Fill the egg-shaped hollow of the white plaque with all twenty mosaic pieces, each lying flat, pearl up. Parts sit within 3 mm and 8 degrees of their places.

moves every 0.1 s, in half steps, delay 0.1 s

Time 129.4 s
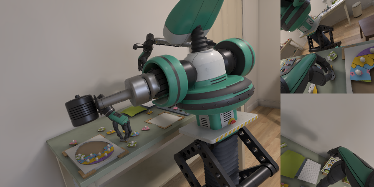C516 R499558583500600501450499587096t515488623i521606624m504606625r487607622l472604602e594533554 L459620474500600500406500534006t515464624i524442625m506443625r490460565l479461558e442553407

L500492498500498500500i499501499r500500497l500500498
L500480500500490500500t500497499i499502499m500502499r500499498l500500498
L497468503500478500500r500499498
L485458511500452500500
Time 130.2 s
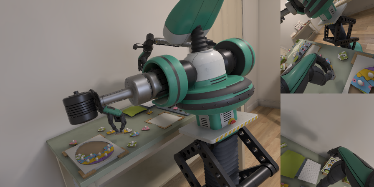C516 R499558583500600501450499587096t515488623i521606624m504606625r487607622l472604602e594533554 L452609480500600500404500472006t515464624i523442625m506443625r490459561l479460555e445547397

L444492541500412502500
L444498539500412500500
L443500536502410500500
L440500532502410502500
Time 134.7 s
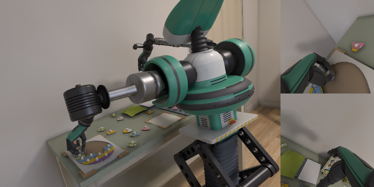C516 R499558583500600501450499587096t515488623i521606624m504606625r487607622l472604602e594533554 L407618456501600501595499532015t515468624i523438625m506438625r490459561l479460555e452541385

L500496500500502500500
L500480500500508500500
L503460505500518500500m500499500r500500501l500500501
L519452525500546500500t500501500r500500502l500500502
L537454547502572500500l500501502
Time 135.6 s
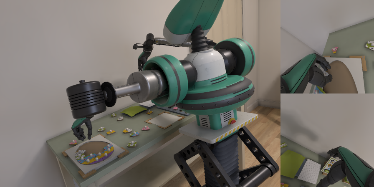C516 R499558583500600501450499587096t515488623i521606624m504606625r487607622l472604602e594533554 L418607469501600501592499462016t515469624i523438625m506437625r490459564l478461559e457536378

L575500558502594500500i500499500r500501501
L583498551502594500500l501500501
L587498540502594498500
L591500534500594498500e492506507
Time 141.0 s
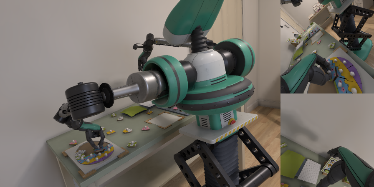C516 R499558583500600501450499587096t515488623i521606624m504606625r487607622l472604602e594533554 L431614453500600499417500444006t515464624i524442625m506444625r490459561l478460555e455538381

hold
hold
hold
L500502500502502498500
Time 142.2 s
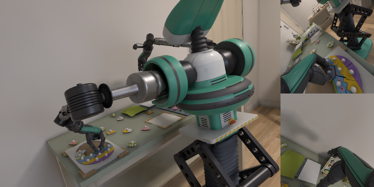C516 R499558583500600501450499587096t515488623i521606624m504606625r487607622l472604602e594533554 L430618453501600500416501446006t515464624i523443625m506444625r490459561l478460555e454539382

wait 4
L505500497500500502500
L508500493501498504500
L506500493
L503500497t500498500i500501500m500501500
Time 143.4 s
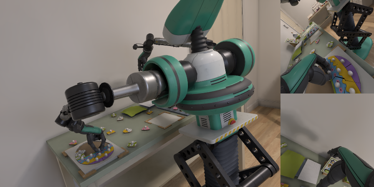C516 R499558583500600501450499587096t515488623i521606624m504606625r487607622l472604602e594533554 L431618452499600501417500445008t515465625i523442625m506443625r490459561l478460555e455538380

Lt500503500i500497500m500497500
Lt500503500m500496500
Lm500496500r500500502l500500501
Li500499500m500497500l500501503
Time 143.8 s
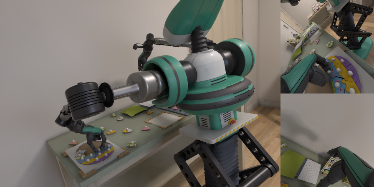C516 R499558583500600501450499587096t515488623i521606624m504606625r487607622l472604602e594533554 L431618452499600501417500445014t515468625i523439625m506439625r490459561l478460555e455538381

Lt500501500i500499500r500501503
L500496500r500500502l501501503
L500478502500496500500r500500502
L499458512500490500500r500500502
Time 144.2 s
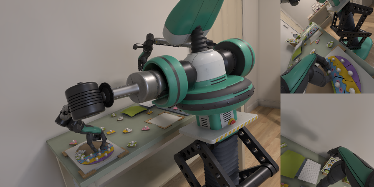C516 R499558583500600501450499587096t515488623i521606624m504606625r487607622l472604602e594533554 L431616452499600501417500444016t515469624i523438625m506437625r490460565l479461559e456538380

L501450551500470500500i501499501
L504454595500450500500
L503472624500440500500
L503488636500436500500
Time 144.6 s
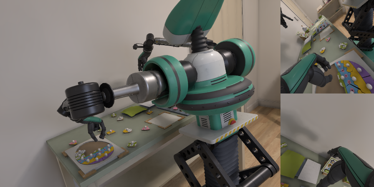C516 R499558583500600501450499587096t515488623i521606624m504606625r487607622l472604602e594533554 L432608468499600500437499422017t515469624i524437626m506437625r490460566l479461559e454539382

L504498640502436500500
L504500640502436500500
L504500640502436500500
L504500640502434500500
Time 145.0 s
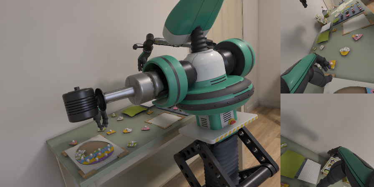C516 R499558583500600501450499587096t515488623i521606624m504606625r487607622l472604602e594533554 L432607496500600499477499403017t515469624i524437626m506437625r490460566l479461559e446546394

L504500640502434502500e464546599
L503500642502436502500e469542612
L503498642502436502500e477536624
L504502640502436502500
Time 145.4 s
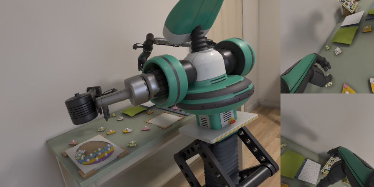C516 R499558583500600501450499587096t515488623i521606624m504606625r487607622l472604602e594533554 L433607525501600499522499402017t515469624i524437626m506437625r490460566l479461559e440555417

L504500640501434504500
L504500640501436504500
L504500632501438504500
L503500615501446504500
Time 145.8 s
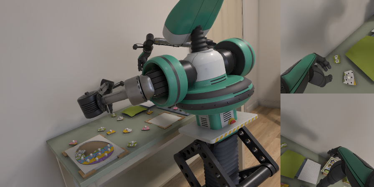C516 R499558583500600501450499587096t515488623i521606624m504606625r487607622l472604602e594533554 L434607553501600500562499421017t515469624i524437626m506437625r490460566l479461559e443561447

L502508582499460504500
L500512547500474502500
L500512518500486502500
hold
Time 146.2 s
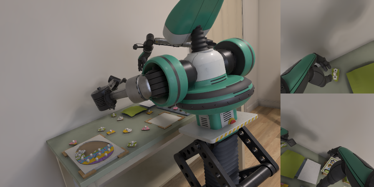C516 R499558583500600501450499587096t515488623i521606624m504606625r487607622l472604602e594533554 L434609565501600500577499436017t515469624i524437626m506437625r490460566l479461559e450562463

hold
hold
L500500500
hold
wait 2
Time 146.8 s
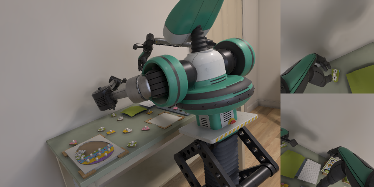C516 R499558583500600501450499587096t515488623i521606624m504606625r487607622l472604602e594533554 L434609565500600500577499436017t515469624i524437626m506437625r490460566l479461559e450562463

L500518500
L502538500502500500500e502508498
L502550500
L500542500
L500530498
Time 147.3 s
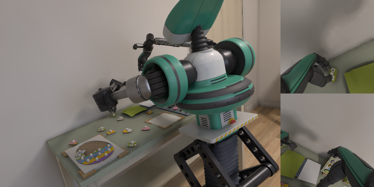C516 R499558583500600501450499587096t515488623i521606624m504606625r487607622l472604602e594533554 L434617565500600500577500436017t515469624i524437626m506437625r490460566l479461559e451564463

L500516500
L500506500
Lt500497500i500504500m500503500
Lt500494500i500506500m500505500
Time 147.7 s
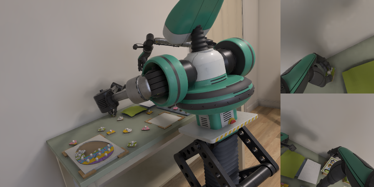C516 R499558583500600501450499587096t515488623i521606624m504606625r487607622l472604602e594533554 L434620565500600501577500436017t515469624i524437626m506437625r490460566l479461559e451565463

Li500507500m500505500
Lt500495500m500505500
Lt501496499i499503499m500502499r500500499
Lr500500497l500500498
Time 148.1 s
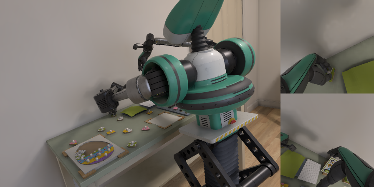C516 R499558583500600501450499587096t515488623i521606624m504606625r487607622l472604602e594533554 L434620565500600501577500436006t514465625i524444626m506442626r490460566l479461559e451565463

Lt501494498i499503499m500503498
L500498500m500504499r500500497l500500497
L498492498
L499472494500504502500
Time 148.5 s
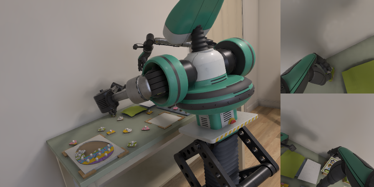C516 R499558583500600501450499587096t515488623i521606624m504606625r487607622l472604602e594533554 L435620565500600500577500436005t515464624i523445626m506443625r490460563l478461557e451565463

L500452482500510502500t500495499r500499498l501499499
L502444443500522500500
L500450398500530498500
L500468369498536498500e450474354
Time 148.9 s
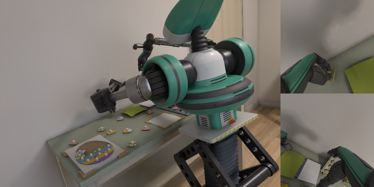C516 R499558583500600500450500587096t515488623i521606624m504606625r487607622l472604602e594533554 L435611557499600501570501429005t515464625i523445626m506443626r490459561l479460555e444562450

L501484357498538500500
L503496355498538500500
L503500355498538498500
L503500355498538498500
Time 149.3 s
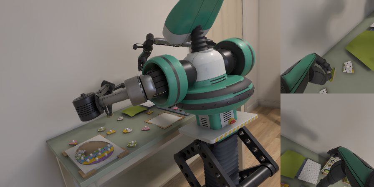C516 R499558583500600501450499586096t515488623i521606624m504606625r487607622l472604602e594533554 L434608529499600501549501413005t515464625i523445626m506443626r490459561l479460555e440556418

L503500355498538498500
L503500355498538498500
L503500355498538498500
L501500355498538498500e572438389
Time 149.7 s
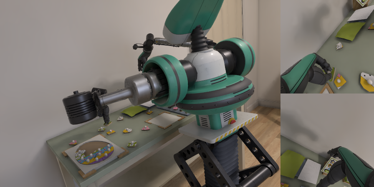C516 R499558583500600501450499586096t515488623i521606624m504606625r487607622l472604602e594533554 L435608500499600501524501403005t515464625i523445626m506443626r490459561l479460555e448543390

L502502359498536498500e579448401
L502508369500534498500e577464419
L501520384500532498500
L500528428500522498500
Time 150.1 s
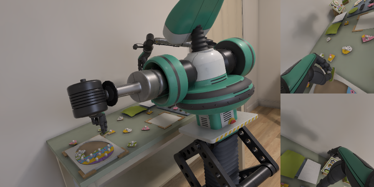C516 R499558583500600501450500587096t515488623i521606624m504606625r487607622l472604602e594533554 L435609472499600501500501400005t515464625i523445626m506443626r490459561l479460555e464534372

L499534469
L499524494498504500500t499495498
hold
hold
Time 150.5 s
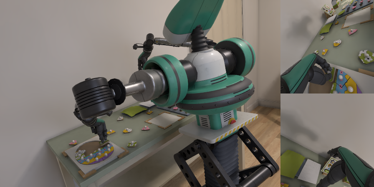C516 R499558583500600501450499587096t515488623i521606624m504606625r487607622l472604602e594533554 L435614466499600501492501400005t515464624i523445626m506443626r490459561l479460555e465535372

hold
hold
L500500500
hold
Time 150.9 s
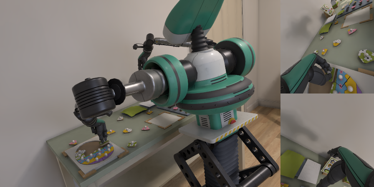C516 R499558583500600501450499587096t515488623i521606624m504606625r487607622l472604602e594533554 L435614466499600500492500400005t514464624i523445625m506443626r490459561l479460555e465535372

hold
hold
L502502498502502500500
L502504498504506501500
L500508498
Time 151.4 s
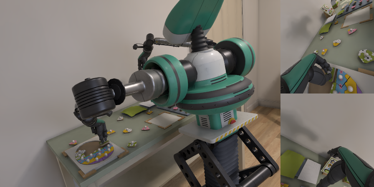C516 R499558583500600501450499587096t515488623i521606624m504606625r487607622l472604602e594533554 L435615466499600501491501400005t514464624i523445625m506443626r490459561l479460555e465535371

L500510498
L500512500
L500512500
hold
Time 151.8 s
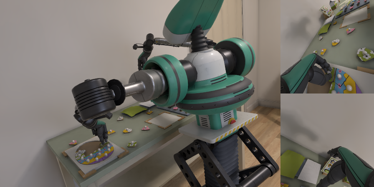C516 R499558583500600501450499587096t515488623i521606624m504606625r487607622l472604602e594533554 L435617466499600502489502401005t514464624i523445625m506443626r490459561l479460555e464536372

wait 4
L500500500
hold
hold
L504500499
L507500497500502502500
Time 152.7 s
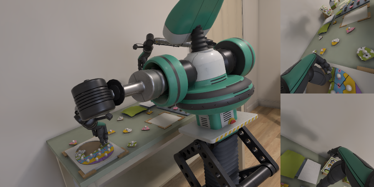C516 R499558583500600501450499587096t515488623i521606624m504606625r487607622l472604602e594533554 L435618466499600502490502401005t514464624i523445625m506443626r490459561l479460555e464536372

hold
L502500500t500496500i500501500
Lt500499500m500501500
Lt500501500i500499500m500499500
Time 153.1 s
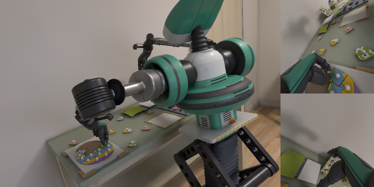C516 R499558583500600501450499587096t515488623i521606624m504606625r487607622l472604602e594533554 L436618465498600502489502401005t514464625i524445626m506443626r490459561l479460555e464535372

Li500498500m500499500
L500500498t500502500i500497500m500498500
Lt500503500i500497500m500497500
Lt500505500i500494500m500495500r500500501l500500501
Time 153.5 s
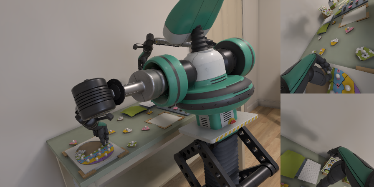C516 R499558583500600501450499587096t515488623i521606624m504606625r487607622l472604602e594533554 L436618465498600502489502401010t514466625i524443626m506441626r490459561l479460555e464535372

Lt500505500r500500502l500500502
Li500496500l500501503
Lt501502500r500500502
L500496500r500500502l500501502
L502480502r500500502
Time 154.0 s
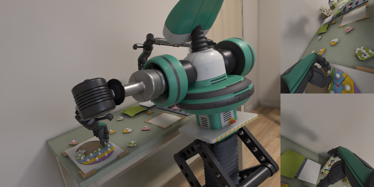C516 R499558583500600501450499587096t515488623i521606624m504606625r487607622l472604602e594533554 L436618465498600502489502401019t515471624i524437626m506436626r490459563l479461558e464535372

L507462508500498500500t500499500m500501499r500500502
L527452537500494500500t500498500
L550454570500492498500
L567470597500492498500
